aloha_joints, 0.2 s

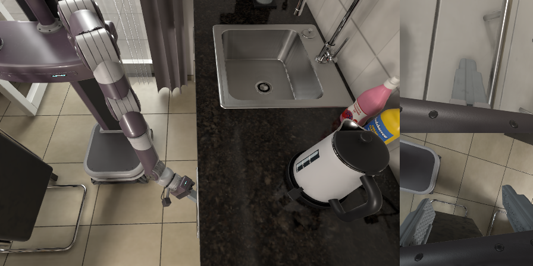R joints -6 14 -6 126 33 46 46, 383 -69 1102, 4 39 -92, 89 41 21, 94. L joints 28 92 45 18 44 -45 84, 501 547 691, 44 79 -43, -1 -47 -88, 0. Torso joints 741. Camera 700 516 1552, -51 3 -86, 3 100 2
[0.488, 1.604, 0.789, 0.313, 0.768, -0.786, 1.468, 0.00, -0.097, 0.249, -0.113, 2.200, 0.570, 0.808, 0.800, 1.00, 0.741]

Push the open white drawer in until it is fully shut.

[0.501, 1.615, 0.771, 0.307, 0.762, -0.773, 1.461, 0.00, -0.099, 0.250, -0.113, 2.199, 0.569, 0.807, 0.803, 1.00, 0.741]
